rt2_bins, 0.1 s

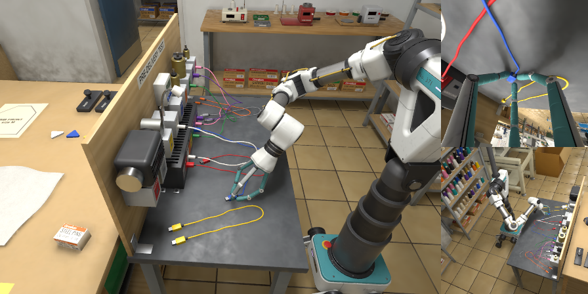R 531 26 14, 52 23 -82, -41 91 0, 20, tips 0 -19 200, 9 8 198, -15 9 200. Base. Camera 561 629 740, 3 -77 -64, -100 -4 1

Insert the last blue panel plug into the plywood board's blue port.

0 128 128 128 128 128 128 231 128 125 128 131 130 128 129 127 128 128 128 128
